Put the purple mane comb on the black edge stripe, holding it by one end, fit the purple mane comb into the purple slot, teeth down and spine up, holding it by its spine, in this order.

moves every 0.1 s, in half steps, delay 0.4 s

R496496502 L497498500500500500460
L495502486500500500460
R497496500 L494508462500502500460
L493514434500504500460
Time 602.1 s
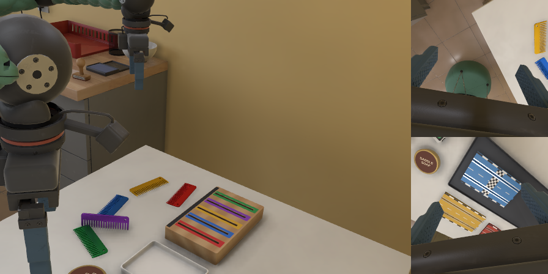C527 R458590355500600500525500403110e347527292 L461601526500600500525500403110e374560617

L493520415500506500460
L491524401500508500500e548508439
L489524400498508499500
L489522400498510499500
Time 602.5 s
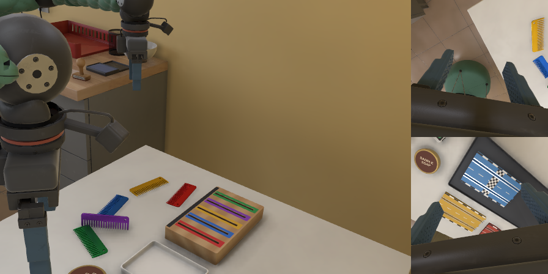C527 R458589355500600500525500403110e347527292 L461603519500600500524501403055e377561613

L489524400500510500500
L491524401500510500500
L489526400498510499500e546512422
L491526399498510499500
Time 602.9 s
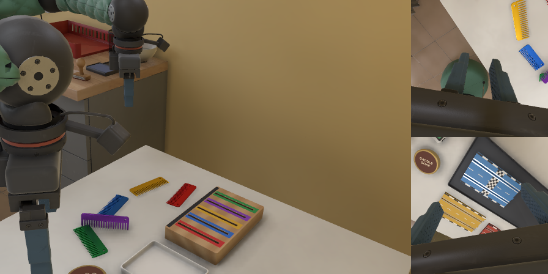C527 R458590354500600500525500403110e347528292 L460608501500600500519500402030e384562604

L491524399498510499500
R496496502 L490526403498510499500
L490528403498510499500
L490534403500510500500e536520409
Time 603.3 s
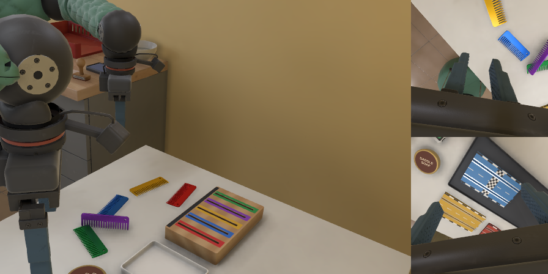C527 R458590355500600500525500403110e347527292 L458614480500600500512500401030e393564591

L490540403500508500500e532520411
L491538417498506499500
L492540430498506499500
L495536445
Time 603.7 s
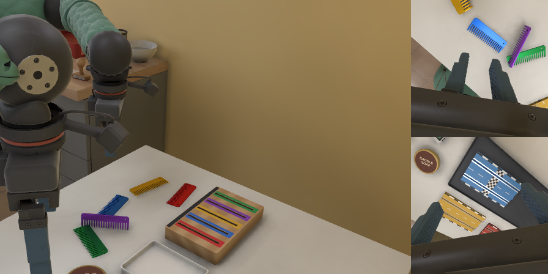C527 R458589355500600500525500403110e347527293 L457621456500600500504500400030e402568571

L495530458
L495516473
L496504489
hold
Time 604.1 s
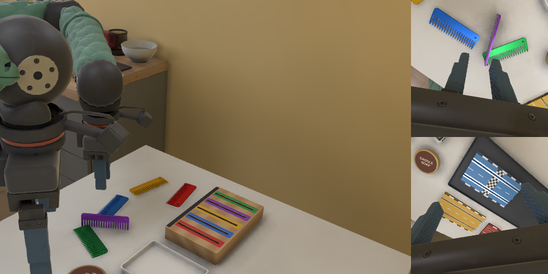C527 R458590355500600500525500403110e347527293 L455630441500600500500500400030e406572558

L498496503500502500500
hold
hold
hold
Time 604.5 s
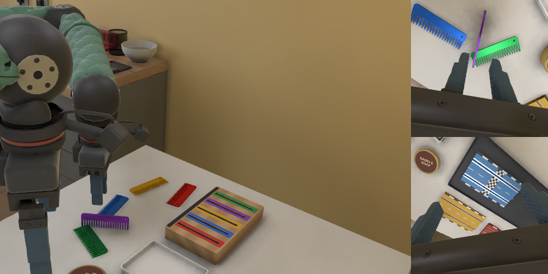C527 R458590355500600500525500403110e347527293 L455633437500600500500500400030e407574555

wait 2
L496494505
hold
L496494502
hold
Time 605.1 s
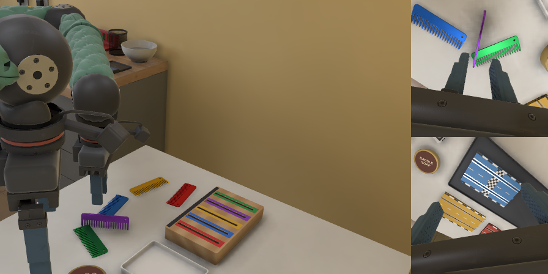C527 R458590354500600500525500403110e347527293 L455632437500600500499500400030e407574555

L497496500
L499498502
L510506503
L528518504
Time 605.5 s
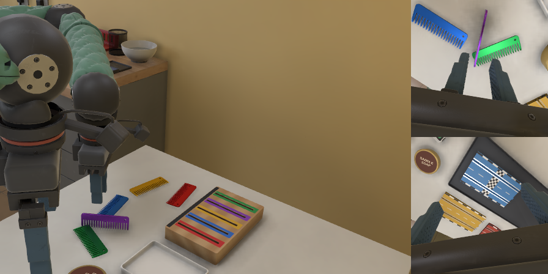C527 R458590355500600500525500403110e347527293 L455632438500600500499500400030e407574555

L542530502500498500500e505522474
L549542503e506528469
L539548502498498499500e505532474
L524548501
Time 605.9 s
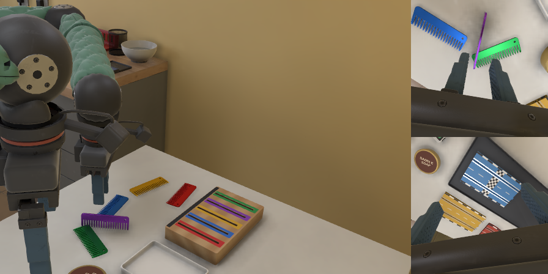C527 R458589355500600500525500403110e347527293 L457633438500600500499500400030e407574555

L514538501
L509530502
L502520501
L499506502
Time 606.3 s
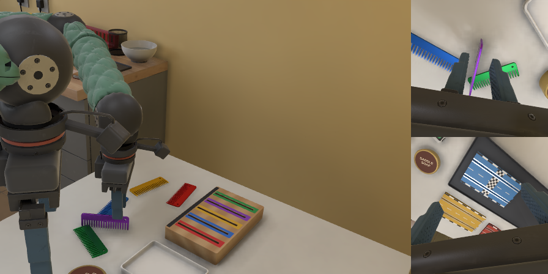C527 R458590355500600500525500403110e347527293 L466644438500600500500500400030e408580551

hold
hold
L498496503500500500470
hold
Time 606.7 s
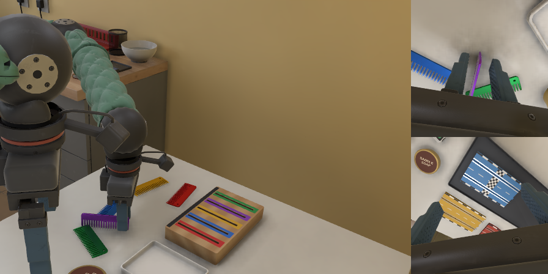C527 R458589355500600500525500403110e347527293 L467649438500600500500500400030e408583550

hold
hold
L497496500
hold
hold
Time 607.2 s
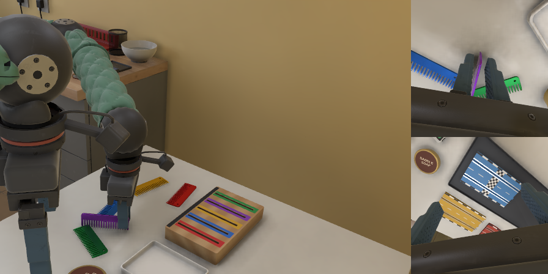C527 R458590355500600500525500403110e347527293 L467649438500600500500500400007e408583550

hold
L499470502
L500442503501496498500
L513418510501482498500e501464488
L529418518500468500500e502464484
L558440536499454502500e502478484
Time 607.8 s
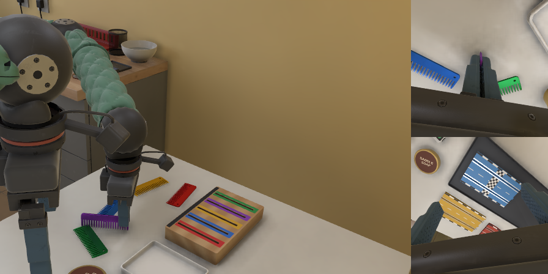C527 R458590355500600500525500403110e347527293 L467648438500600500500500400003e408583550

L580478547499444502500e503500480
L592496554500440500500e503508477
L594498556501438498500e506508467
L595496557501436498500e505508461
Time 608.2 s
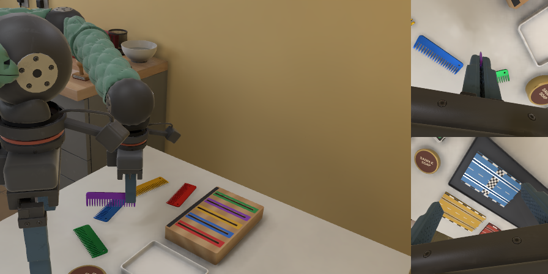C527 R458589355500600500525500403110e347526292 L472633441500600500516500401003e408575551

L592496554500440497500e507512455
L581502549500450497500e507514449
L568512543501460498500e506518447
L545524527501474498500
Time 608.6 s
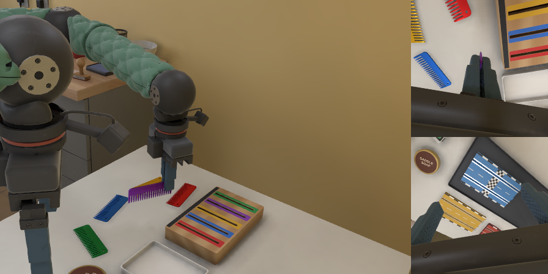C527 R458590355500600500525500403110e347527293 L491632452499600500556501417003e408574549

R497492500 L523526513501486498500
L505528507
hold
hold
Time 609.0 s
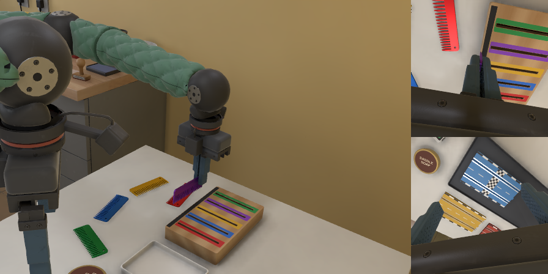C527 R458589355500600500525500403110e347527292 L508634461499600500581501441003e409576543

hold
L496496502
hold
L499498502
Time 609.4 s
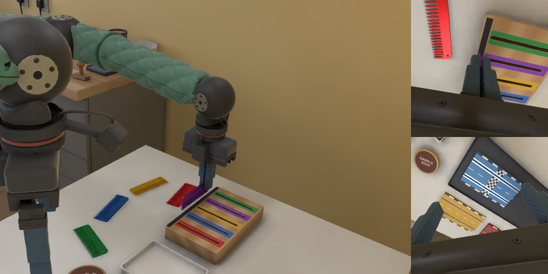C527 R458590354500600500525500403110e347526292 L510638462500600500583500444003e409578541

L500502500
L501506498
L498508499498502499500
L497510500
L498508503
L497504500
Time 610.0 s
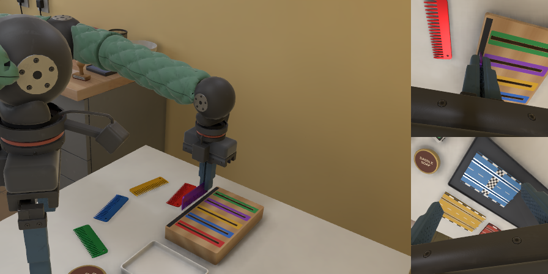C527 R458590354500600500525500403110e347526292 L510639462500600500583500444003e409579540

L496496502
hold
hold
hold
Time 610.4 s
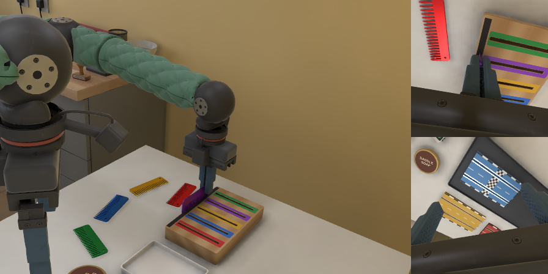C527 R458589354500600500525500403110e347526292 L510641462500600500582500443003e409580540

hold
hold
L499496502500500500526
hold
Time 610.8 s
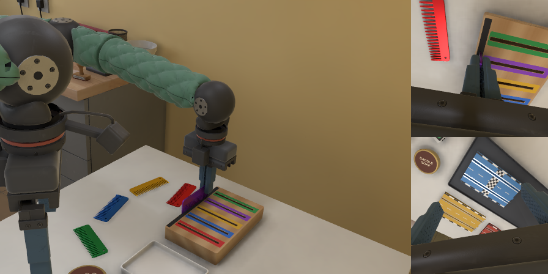C527 R458590354500600500525500403110e347526292 L510641462500600500582500443003e409580540

hold
hold
hold
hold
hold
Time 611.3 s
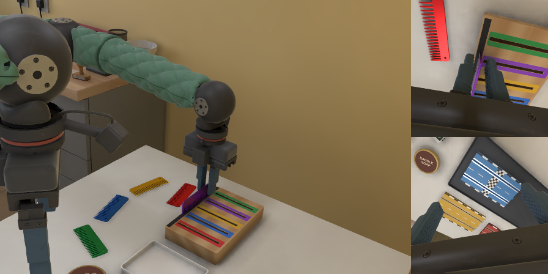C527 R458590354500600500525500403110e347526292 L510641462500600500582500443027e409580540

hold
L489494489
L480494477
L473492469
L473492469
L477492471
L479492476
L485494486
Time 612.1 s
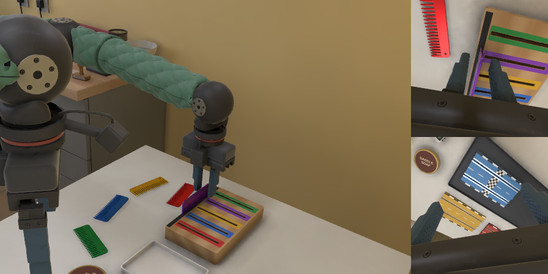C527 R458590354500600500525500403110e347526292 L508640459500600500582500443029e409579540

hold
hold
hold
hold
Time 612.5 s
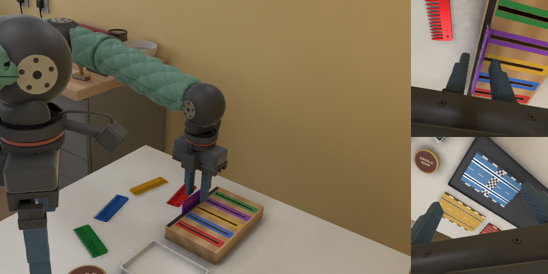C527 R458590354500600500525500403110e347526292 L504639453500600500582500443029e409579539

hold
L497496500
hold
L497496500
hold
hold
L497496500500500500472
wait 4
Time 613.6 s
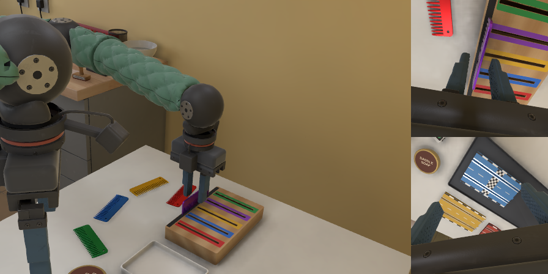C527 R458590354500600500525500403110e347526292 L504639452500600500582500443029e409579539

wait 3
L499482502500512500500
L500468503500526500500
Re513498505 L509464502500546500500e502488466
L516474502500560500500e503494454
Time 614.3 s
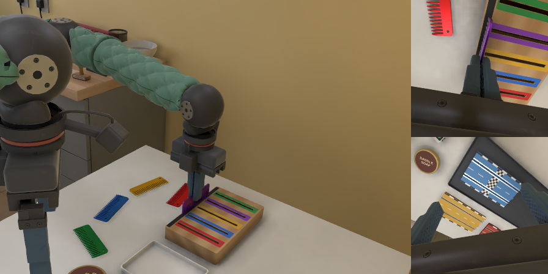C527 R458590354500600500525500403110e347526292 L504639452500600500582500443002e409579538

L523484500501566498500e502500446
L524492501501568498500e503508444
L524496501500570500500e500514442
L523494503500568500500e499510443
